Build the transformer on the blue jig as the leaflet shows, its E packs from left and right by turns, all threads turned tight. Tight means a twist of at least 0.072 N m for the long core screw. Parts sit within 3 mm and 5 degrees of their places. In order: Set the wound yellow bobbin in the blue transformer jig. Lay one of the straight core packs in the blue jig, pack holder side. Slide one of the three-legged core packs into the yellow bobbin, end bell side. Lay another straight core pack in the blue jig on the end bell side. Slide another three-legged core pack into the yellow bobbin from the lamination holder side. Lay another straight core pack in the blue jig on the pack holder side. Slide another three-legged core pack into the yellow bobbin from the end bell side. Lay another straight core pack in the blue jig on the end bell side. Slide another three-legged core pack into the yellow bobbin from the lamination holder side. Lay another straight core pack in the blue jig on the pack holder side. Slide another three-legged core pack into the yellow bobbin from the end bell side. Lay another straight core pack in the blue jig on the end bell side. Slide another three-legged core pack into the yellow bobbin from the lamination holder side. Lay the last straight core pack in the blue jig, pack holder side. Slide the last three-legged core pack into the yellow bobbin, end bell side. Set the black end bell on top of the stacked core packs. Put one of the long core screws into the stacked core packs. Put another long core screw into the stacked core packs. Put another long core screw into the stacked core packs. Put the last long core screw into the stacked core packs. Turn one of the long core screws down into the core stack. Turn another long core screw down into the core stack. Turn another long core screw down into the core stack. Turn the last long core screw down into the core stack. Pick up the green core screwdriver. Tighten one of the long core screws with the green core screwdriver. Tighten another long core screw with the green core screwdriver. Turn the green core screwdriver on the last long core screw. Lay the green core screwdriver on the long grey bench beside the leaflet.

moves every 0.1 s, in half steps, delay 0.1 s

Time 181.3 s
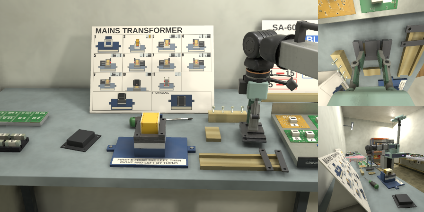C524 R566611471500600500488500401035e576553448

R500506500
R499512498
R499516498
R499516498
R500512500
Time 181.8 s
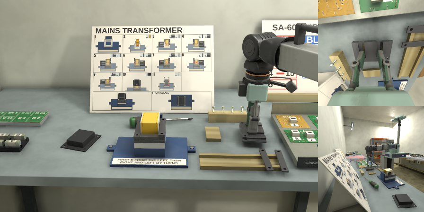C524 R566613470500600500488500401035e576555448

hold
hold
R500500500500500500465
hold
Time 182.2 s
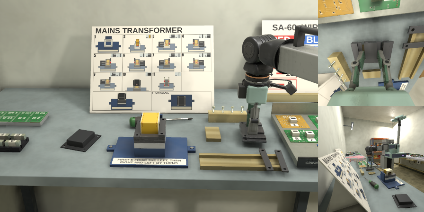C524 R566614471500600500488500401035e576556448

hold
hold
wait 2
R500496500
R497490499
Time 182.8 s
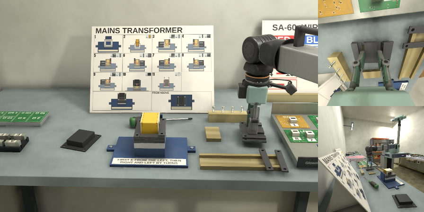C524 R566614470500600500488500401031e576556448

R485480497
R465468494
R431456490
R398444485500498500500
